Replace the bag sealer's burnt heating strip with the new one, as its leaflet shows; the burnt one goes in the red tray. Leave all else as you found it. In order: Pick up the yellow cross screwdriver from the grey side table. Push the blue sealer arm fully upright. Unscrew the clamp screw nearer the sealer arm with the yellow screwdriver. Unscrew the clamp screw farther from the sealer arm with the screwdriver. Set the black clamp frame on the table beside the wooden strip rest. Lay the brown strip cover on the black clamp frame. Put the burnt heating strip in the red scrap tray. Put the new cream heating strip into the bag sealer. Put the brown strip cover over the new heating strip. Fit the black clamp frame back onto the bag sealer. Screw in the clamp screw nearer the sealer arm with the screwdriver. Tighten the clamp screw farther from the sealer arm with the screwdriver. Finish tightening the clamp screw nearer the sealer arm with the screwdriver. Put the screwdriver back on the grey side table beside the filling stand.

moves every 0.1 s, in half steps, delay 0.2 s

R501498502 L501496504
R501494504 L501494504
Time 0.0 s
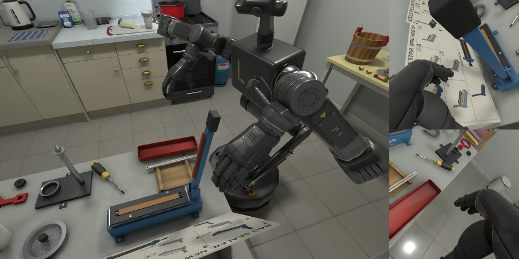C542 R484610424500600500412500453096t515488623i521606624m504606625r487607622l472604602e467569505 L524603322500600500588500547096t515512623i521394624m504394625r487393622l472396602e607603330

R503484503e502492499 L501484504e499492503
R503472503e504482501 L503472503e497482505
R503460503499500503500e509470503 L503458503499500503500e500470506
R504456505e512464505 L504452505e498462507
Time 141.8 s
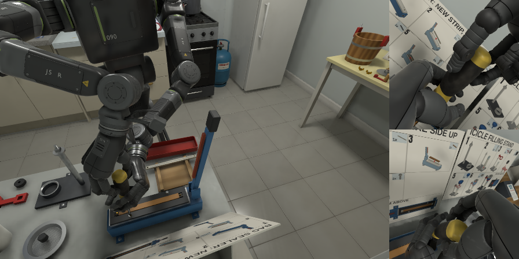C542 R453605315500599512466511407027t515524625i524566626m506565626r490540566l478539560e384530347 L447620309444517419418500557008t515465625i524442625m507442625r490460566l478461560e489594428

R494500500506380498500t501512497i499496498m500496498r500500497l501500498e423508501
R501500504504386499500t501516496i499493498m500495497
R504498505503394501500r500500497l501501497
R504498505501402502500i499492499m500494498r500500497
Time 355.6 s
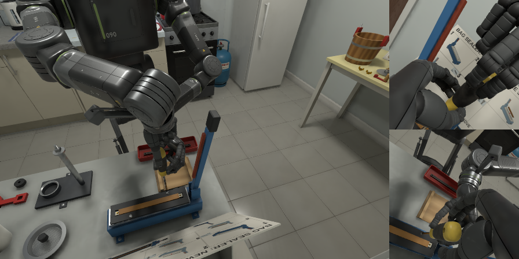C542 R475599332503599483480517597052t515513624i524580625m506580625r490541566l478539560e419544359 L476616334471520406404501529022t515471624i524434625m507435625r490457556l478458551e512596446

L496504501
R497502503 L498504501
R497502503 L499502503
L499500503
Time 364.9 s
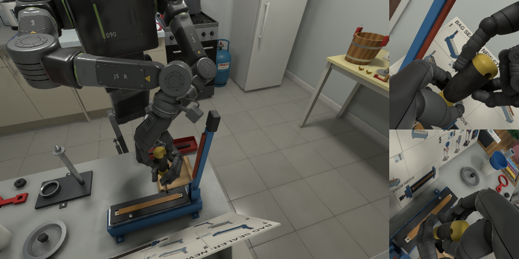C542 R476606333513599507418515445026t514526624i524565625m506568625r490543556l478542551e414547356 L474621327471517406404500529009t515465624i524442625m506442626r490460566l479461559e506596441

hold
hold
R501496502500484500500 L501494502t500504500i500496500m500496500
R500496500502470499500 L501492504t500509500i500491500m500490500
R498494501502470499500 L502492506t500510500i500490500m500490500
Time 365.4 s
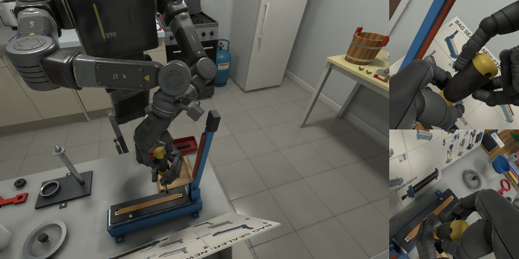C542 R476606333513599507419515443026t515526624i524565625m506568625r490543556l478542551e413548355 L474621327471517406404500529009t515465624i524441625m506442626r490460566l479461559e506596442

R498490501502478499500 L501492510
R500488500502488499500 L503490516502500499500i500497500
R499486498t502528490i497484495 L505486522504500499500
R499490498502500499500 L506486525
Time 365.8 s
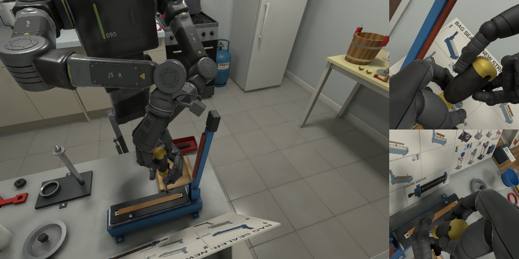C542 R476605333512599511432516429025t520527624i524567625m506567625r490543556l478542551e410547354 L475619329471518406404500529029t515475624i524431625m506431626r490460566l479461559e508596443

R497492499502500499500 L508486525502500499500
R497494499t499528490m500487495 L506490519502502499500
R497496499502500499500 L504490511
L500494506
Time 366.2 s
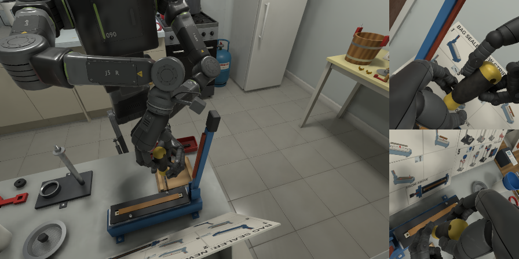C542 R476603333512599512432517429025t520527624i523567625m506567625r490543556l478542551e409546353 L476617333471520406405500530030t515475624i524431625m506431626r490460566l479461559e511596446

hold
Rt499528490
hold
hold
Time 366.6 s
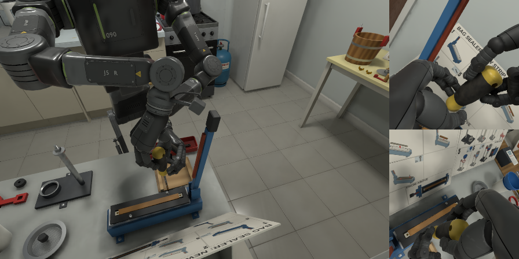C542 R476603332512598513432517429026t519527624i523567625m506568626r490543556l478542551e409546353 L476616334470520407405500530030t515475624i524431625m506431626r490460566l479461559e512596446

hold
hold
hold
L499500503
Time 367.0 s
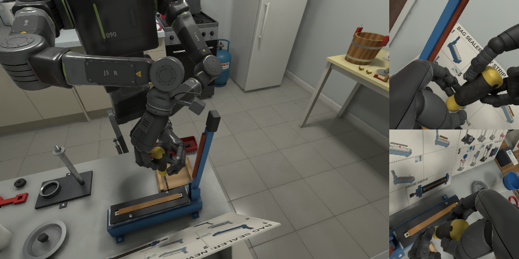C542 R476603332512598513432517429026t517527624i523567625m506568626r490543556l478542551e409546353 L476617334470520407405500530030t515475624i524431625m506431626r490460566l479461559e512596446

hold
Rt500527490i499485495
hold
hold
L501496502502500499500t500494500i500505500m500506500
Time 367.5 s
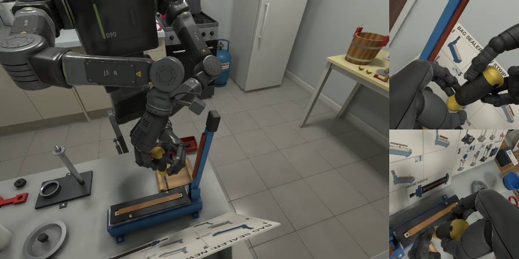C542 R476603332512598513432517429026t516527624i524566625m506569626r490543556l478542551e409546353 L476617334470520407405500530030t515475624i524431625m506431626r490460566l479461559e512596447

hold
Lt500494500i500505500m500506500
L498498501498500501500t501500500i500505500m500500499
Li500505500m500500499
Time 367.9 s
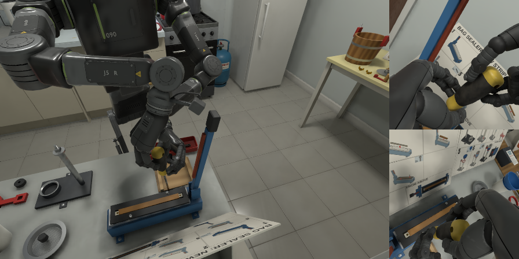C542 R476603332512598513432517429025t515527624i525566625m506569626r490543556l478542551e409546353 L476617334470521407405500530022t515471625i524435625m506435626r490460566l479461559e512596446

L499498503500500500500t501495499i499501500m500504499
L499498503t501487497i499503498m500507498r500500498l500500498
Lt501482495i498506497m499509497r500500497
Lt501481494i499508497m499510496l501500497
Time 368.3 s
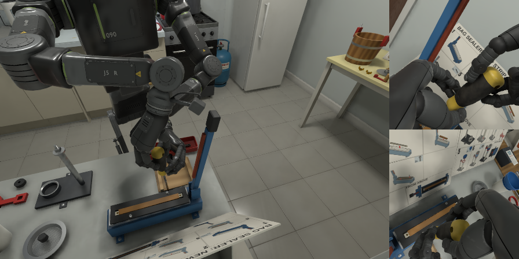C542 R476603332512598513432517429026t514527624i525566625m506569626r490543556l478542551e409546353 L476617334470521407405500530021t515471625i524437626m507435626r490460566l479461559e512596447

Lt501483495r500500497
Lr500500497l501499498
Ll501499498
Lr500500497l500500498
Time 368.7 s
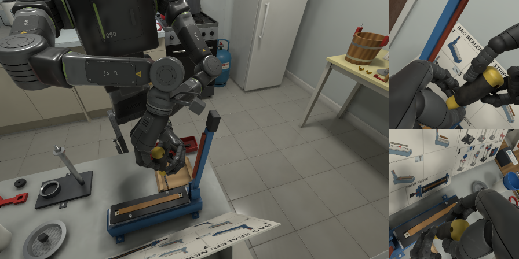C542 R476604332512598513432517429025t514527624i525566625m506569626r490543556l478542551e409546353 L476617334470521407405500530018t515470624i524437625m506436625r490460562l479461556e512596446

Rt502514496i499493498m500492497 Ll500500498
R499496503499500498500t501500500i500499500m500499500
Rt500499500i500501500m500501500 Lr500499498l500499498
Rt500499500i500502500m500502500
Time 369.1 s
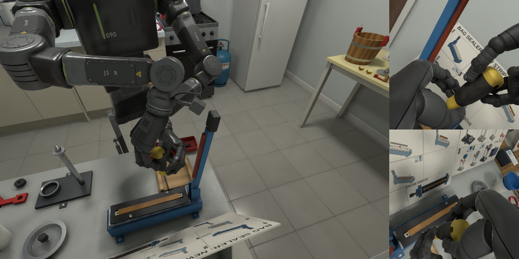C542 R476603332512598513432518429027t515526624i525566625m506569626r490543556l478542551e409546353 L476617334470521407405500530018t515470624i524437625m506436625r490460559l479460553e512596446

R499492503500496500500t500499500i500502500m500502500 L499498503497500499500
R499480503500488500500t500498500i500503500m500503500 Li499507498r499499498l500499499
R500458500500470500500t500492500i500508500m500507500r500500503l500498503 L499494503500500500500
R500432500500446500500t500489500i499511500m500510499r500499504l500499503e470454486 L498488501
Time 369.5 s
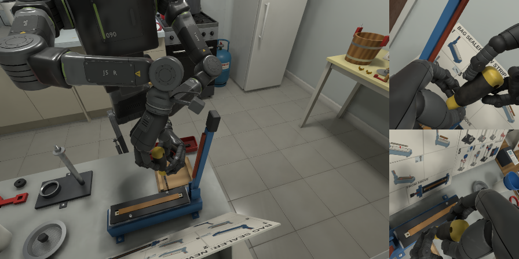C542 R476603332512598513433518428031t515524624i525569625m506572626r490543556l478542551e408545353 L476617334471520407405500530018t515470624i524437625m506436625r490459558l479459552e512596447

R500412500500430500500t500491500m500507499r500498507l501498506 L498480501r500498499
R496402499500424500500m500503499l500500504 L499476503
R480412490500424500500r500501504l500500503 L499470503
R458430473500422500500r500500502l500500502 L501466502e510486493
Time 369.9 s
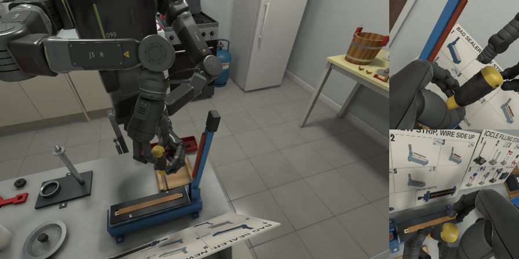C542 R476587332506598517471518406052t515513624i524580625m506581625r490541562l478540556e401536350 L476614334470521407405500530018t515470624i524437625m506436625r490457556l478458551e513595446

R436452457500424500500r500500502 L499470504496504499500
R424466451500424500500t500501500 L496480514491510497500
R419478450500424500500l501500501e389498495 L491490532482522491500
R419482450500424500500r500499501 L490490549477534486500
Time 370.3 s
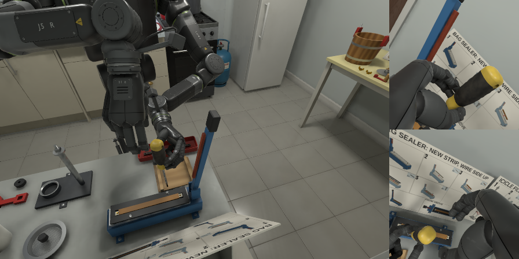C542 R466576326497598517516518403053t515513624i524580625m506581625r490541565l478540558e381532346 L476609334469519407405501532018t515470624i524437625m506436625r490457556l478458551e515594447

R421480449500424500500 L488488562478542482500
R422480451500424500500l500499501 L484488568481546479500
R421480449500424500500 L476492564486548477500e555468541
R419480448500422500500 L468500558490548474500e547464529
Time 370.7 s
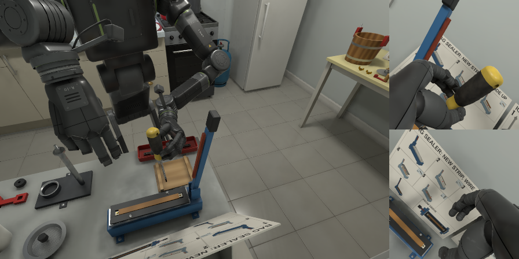C542 R450573315489598514563518424052t515513624i524580625m506581625r490540566l479540559e363533347 L473607344450511414416516552018t515470624i524437625m506436625r490457556l478458551e525591457

R421480449500422500500 L459508549495548472500
R424480453500422500500 L453516538499548469500
R436486464498422501500 L450522528501546468500
R455490477498422501500 L450528522502544466500t500483494
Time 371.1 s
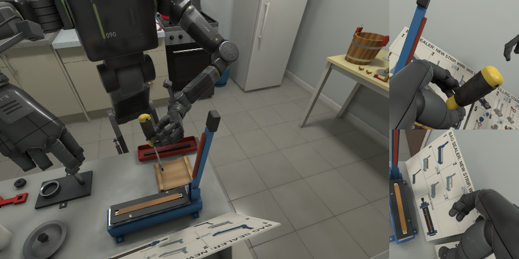C542 R434569304484598507592518466052t515513624i524580625m506581625r490540566l478539560e356535348 L465608355427519434441532574018t515470624i524437625m506436625r490457556l478458551e533585461

R477492488498438501500 L448530514506542465500
R493494498500468500500 L445532511509540463500
R499496503 L442534510511540463500e493460439
L438536509514538464500e485458431
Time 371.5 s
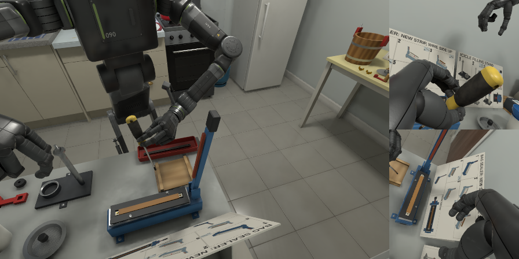C542 R426568298483599498598517511052t515513624i524580625m506581625r490540566l478539560e360535347 L454615360418539459475540588018t514470624i524438625m506436625r490457556l478458551e534579455

L435538508518536463500
L432540509520536462500e466462425
L433542508519536460500e456460420
L435542506516534459500e446474427
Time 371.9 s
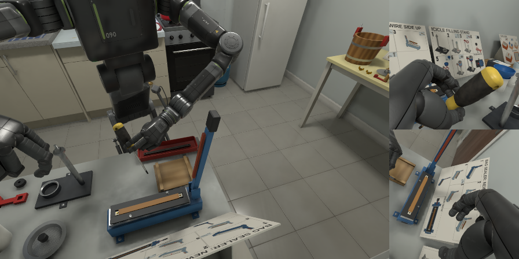C542 R426568298483599498598517512052t515513624i524580625m506581625r490540566l478539560e360535347 L439626362425565489512530595018t514470624i524438625m506436625r490457556l478458551e529572441

L439542507511532457500e440498441
R501496504 L445540505507530456500e436506449
L451538503500528454500e433496446
L453538502496528453500
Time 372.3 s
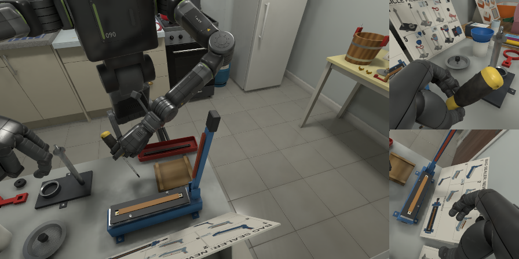C542 R426568298483599498598517512052t515513624i524580625m506581625r490540566l478539560e360535347 L429635364443582510537515592018t514470624i524438625m506436625r490457556l478458551e518570428

L456540501489526451500e426492452
L458542499485522452500t502483495i499506498m500511495e425516467
L460548498481516452500e424542486
L458556499475510455500e421564502
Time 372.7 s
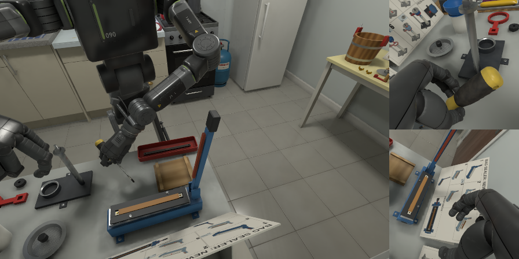C542 R426568298483599498598517512052t515513624i524580625m506581625r490540566l478539560e361535347 L421644364475596514557502582018t514470624i524438625m506436625r490457556l478458551e504569419

L460554498471504463500e425574515
L468546499473498473500e439572526
L481528500481496485500e461552523
Le480528515
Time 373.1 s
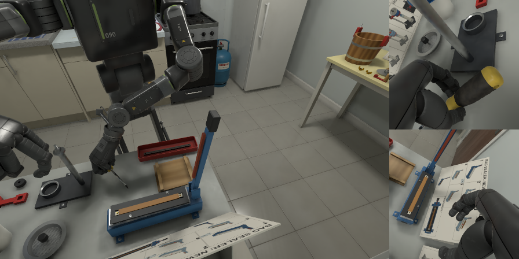C542 R426568298483599498598517512052t515513624i524580625m506581625r490540566l478539560e361535347 L414655362504600500561498579018t515470624i523438625m507436625r490457556l478458551e490582421

L501502502496498499500
hold
hold
hold
